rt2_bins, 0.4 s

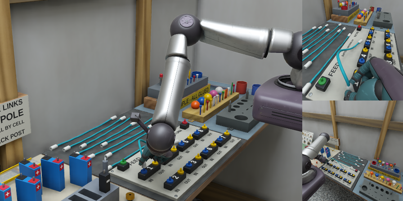R 445 255 78, 55 0 -84, 2 -100 1, 3, tips 15 34 124, 16 60 126, 7 44 65, -10 43 57, -21 42 52. Base. Camera -197 1218 714, 51 -79 -35, -83 -55 3

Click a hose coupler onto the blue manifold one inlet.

0 126 128 126 122 178 125 255 128 128 128 128 127 128 128 128 128 128 128 128 128 128 128 128 128 128
